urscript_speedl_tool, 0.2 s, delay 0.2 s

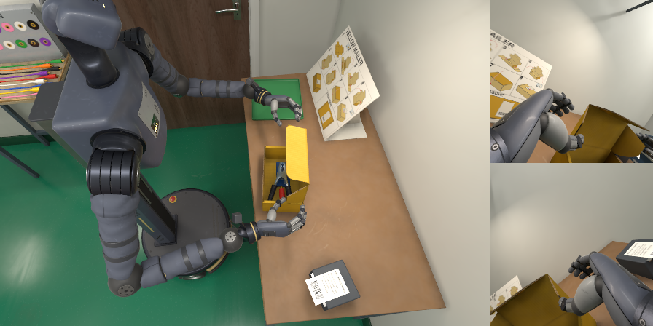R 116 861 352, 55 15 82, 83 -17 -53, 52, tips 15 14 125, 21 80 125, 4 80 125, -13 81 122, -28 83 109. L 131 863 704, 24 19 -95, -93 33 -17, 52, tips 15 -13 124, 21 -80 125, 4 -80 125, -13 -81 122, -27 -83 109. Base. Camera 1901, -3 86 51, 100 4 0

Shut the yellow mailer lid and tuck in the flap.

speedl(in_tool([-0.003, 0.059, 0.001, 0.87, 0.13, -0.39]), a=5) # right
rq_move(118) # right
set_thumb([0.000, 0.000, 0.000]) # right
set_index([0.000, 0.000, 0.000]) # right
set_middle([0.000, 0.000, 0.000]) # right
set_ring([0.000, 0.000, 0.000]) # right
set_little([0.000, 0.000, 0.000]) # right
speedl(in_tool([-0.013, -0.075, 0.004, -0.72, 0.20, 0.14]), a=5) # left
rq_move(118) # left
set_thumb([0.000, 0.000, 0.000]) # left
set_index([0.000, 0.000, 0.000]) # left
set_middle([0.000, 0.000, 0.000]) # left
set_ring([0.000, 0.000, 0.000]) # left
set_little([0.000, 0.000, 0.000]) # left
set_base([0.000, 0.000, 0.00])
